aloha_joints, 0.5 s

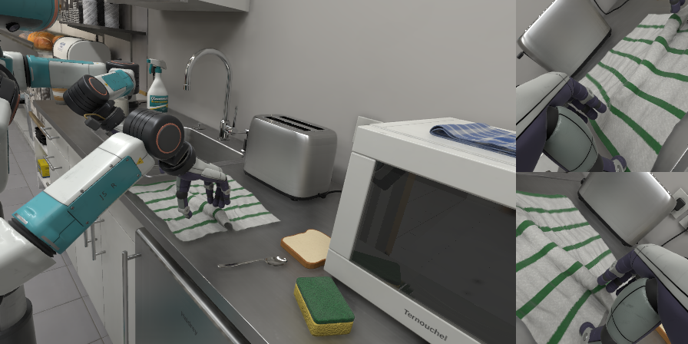R joints -19 57 45 132 75 -77 2, 387 -386 968, 13 4 -99, 95 28 13, 53, tips 15 16 122, 21 84 123, 4 83 123, -12 84 120, -28 85 106. L joints 96 1 -92 126 46 -102 106, 356 -154 966, 13 -4 -99, -96 26 -14, 59, tips 15 -11 122, 21 -85 123, 4 -85 123, -12 -85 120, -28 -86 105. Torso joints 353. Camera 83 -933 1289, 59 73 -35, 80 -59 13
[1.669, 0.022, -1.604, 2.202, 0.809, -1.782, 1.844, 0.63, 0.015, -0.011, 0.122, 0.021, -0.085, 0.123, 0.004, -0.085, 0.123, -0.012, -0.085, 0.120, -0.028, -0.086, 0.105, -0.325, 0.989, 0.783, 2.297, 1.303, -1.347, 0.033, 0.57, 0.015, 0.016, 0.122, 0.021, 0.084, 0.123, 0.004, 0.083, 0.123, -0.012, 0.084, 0.120, -0.028, 0.085, 0.106, 0.353]

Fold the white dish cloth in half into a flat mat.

[1.675, -0.050, -1.695, 2.322, 0.745, -1.862, 1.998, 0.63, 0.015, -0.011, 0.122, 0.021, -0.085, 0.123, 0.004, -0.084, 0.123, -0.012, -0.085, 0.120, -0.028, -0.086, 0.106, -0.452, 0.714, 0.994, 2.377, 1.360, -1.368, -0.201, 0.56, 0.015, 0.014, 0.122, 0.021, 0.082, 0.123, 0.004, 0.081, 0.123, -0.012, 0.081, 0.120, -0.028, 0.084, 0.106, 0.354]
